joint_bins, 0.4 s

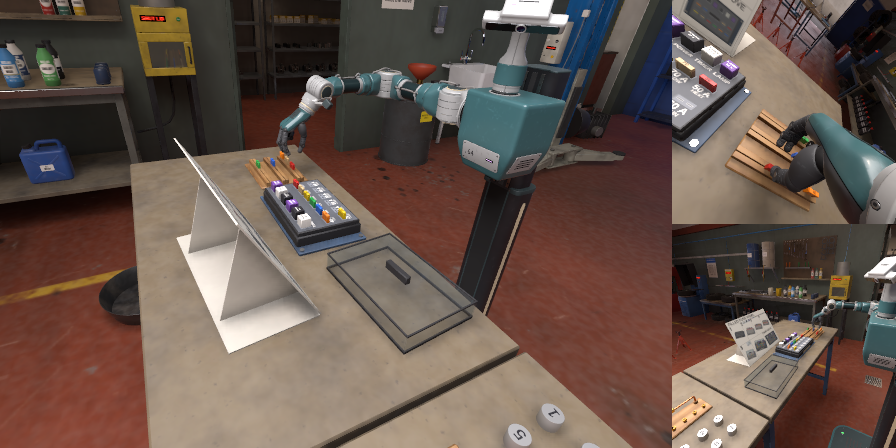R joints 87 89 -85 104 79 -57 18, 503 -429 93, -1 0 -100, 100 0 -1, 29, tips 15 24 124, 24 69 126, 6 69 126, -10 41 66, -22 39 59. Torso joints 637. Base. Camera 940 694 545, -41 -74 -53, -89 46 5

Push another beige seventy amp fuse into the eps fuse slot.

118 133 127 92 155 144 79 78 128 128 128 128 128 128 128 128 128 128 128 128 128 128 128 128 128 128 128
